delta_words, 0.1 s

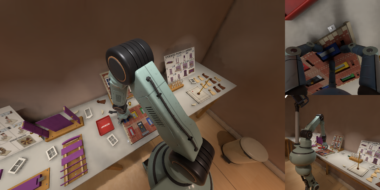R -142 721 349, -3 99 13, 49 -10 87, 49, tips 0 -35 134, 27 14 133, -28 15 133. Base. Camera 745, 0 78 63, 100 0 0

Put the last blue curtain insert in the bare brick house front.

R up 12 tipaway 0 open 2t500502500i503502502m498502502 B500500500
